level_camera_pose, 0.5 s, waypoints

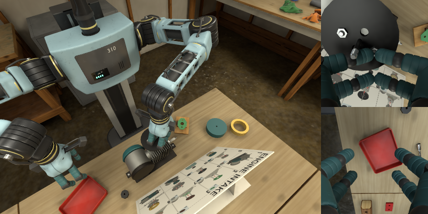R -309 507 151, 1 100 0, 55 0 -84, 54, tips 18 -35 131, 19 35 131, -19 34 131, -19 -35 131. L -30 540 271, 0 100 0, 45 0 89, 0, tips 19 8 109, 19 -9 110, -19 -7 109, -19 7 109. Base. Camera 723, -5 79 61, 100 7 0
R423627288501600500555500416054t500500500i500500500m500500500r500500500 L493635318500600500545500589000t500500500i500500500m500500500r500500500 B500500500

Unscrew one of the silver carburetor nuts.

L492635322500600500447500585000t500496497i500507495m500505496r500495496
